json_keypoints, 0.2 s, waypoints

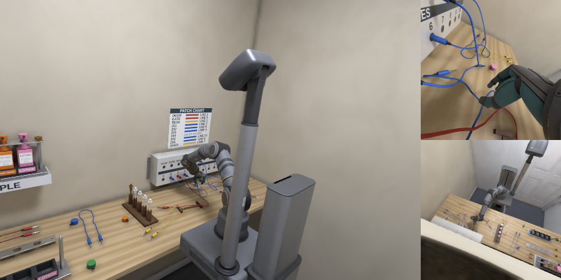R 552 -249 95, 23 -12 -97, -44 -90 1, 15, tips 13 20 104, 13 59 105, 6 37 62. Base. Camera -471 729 777, 68 -69 -26, -68 -72 11
{"arm": {"points": [524.0, -235.0, 210.5, 559.7, -233.7, 94.6, 544.0, -265.2, 94.8], "thumb": [13.0, 19.9, 104.3], "index": [12.8, 58.5, 105.4], "middle": [5.6, 36.9, 62.4]}, "base": [0.0, 0.0, 0.000]}

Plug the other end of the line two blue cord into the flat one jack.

{"arm": {"points": [539.0, -242.8, 197.2, 574.7, -241.5, 81.3, 559.1, -273.0, 81.5], "thumb": [12.9, 20.6, 104.2], "index": [12.8, 58.2, 105.2], "middle": [5.6, 37.0, 61.8]}, "base": [0.1, 0.0, 0.000]}
